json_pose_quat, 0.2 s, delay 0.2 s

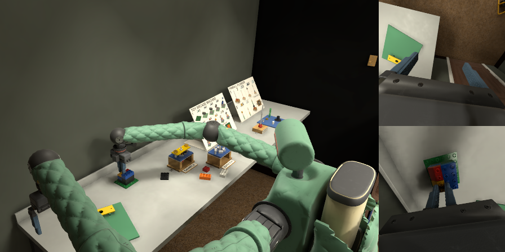R 926 164 81, 0 -1 -100, -100 -7 0, 15. L 563 696 317, 0 0 -100, 0 100 0, 110. Base. Camera -234 1013 1009, 57 -70 -43, -77 -64 2
{"right": {"position": [0.926, 0.164, 0.081], "rotation": [0.003, 0.732, -0.681, 0.002], "gripper": 0.015}, "left": {"position": [0.563, 0.696, 0.317], "rotation": [0.001, 0.001, -1.000, 0.000], "gripper": 0.110}, "base": [0.000, 0.000, 0.000]}

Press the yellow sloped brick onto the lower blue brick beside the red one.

{"right": {"position": [0.928, 0.164, 0.087], "rotation": [0.004, 0.732, -0.681, 0.001], "gripper": 0.000}}
